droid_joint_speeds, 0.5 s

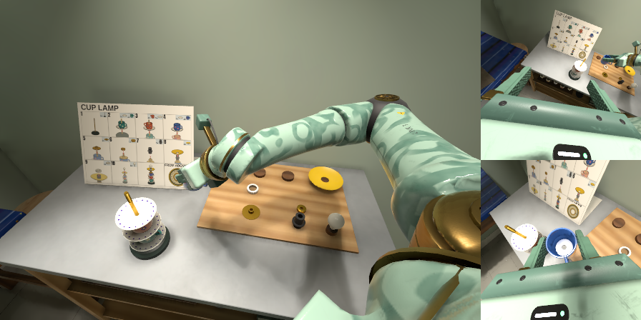R joints 85 59 -88 134 56 -85 -79, 505 -201 241, 75 11 -65, 14 -99 0, 55. L joints 20 80 33 139 -104 85 -5, 386 278 469, 70 -47 -53, -56 -83 0, 110. Torso joints 331. Base. Head -39 40. Camera 135 -54 597, 59 -48 -64, -63 -78 0

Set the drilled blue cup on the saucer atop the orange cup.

[0.25, -0.46, 0.08, -0.46, 0.39, 0.47, -0.82, 0.59, 0.00, 0.00, 0.00, 0.00, 0.00, 0.00, 0.00, 0.00, 0.000, 0.000, 0.000, 0.000, 0.00, 0.00]
